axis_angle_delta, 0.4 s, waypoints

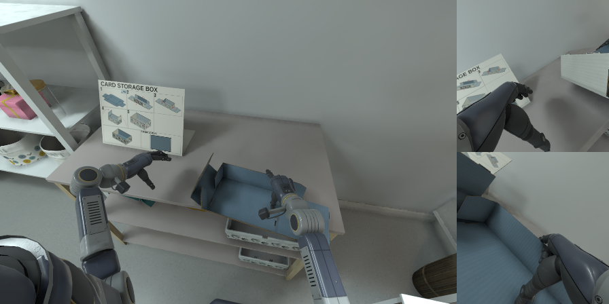R 540 -72 838, 40 19 -90, 87 21 44, 86, tips 15 -20 119, 16 118 118, 6 43 74, -10 41 67, -21 39 59. L 510 345 890, 32 -34 -88, -88 25 -41, 96, tips 15 13 123, 21 -106 124, 3 -106 125, -13 -107 121, -27 -101 104. Base. Camera 109 15 1463, 69 12 -72, 17 -99 0

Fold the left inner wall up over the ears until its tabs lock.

right position: -0.3 0.2 -1.8; rotation: -0.21 0.90 0.38 2.5; gripper: 6.8; thumb: 0.4 0.3 0.2; index: 0.2 -2.7 1.0; middle: 0.0 0.0 0.0; ring: 0.0 0.3 0.3; little: 0.1 0.1 -0.1
left position: -2.1 -3.8 -0.3; rotation: 0.38 -0.07 0.92 9.6; thumb: 0.0 -0.4 0.1; index: 0.0 0.4 0.1; middle: 0.0 0.4 0.0; ring: 0.0 0.4 0.0; little: -0.1 0.0 0.0
base: 0.0 0.0 0.0
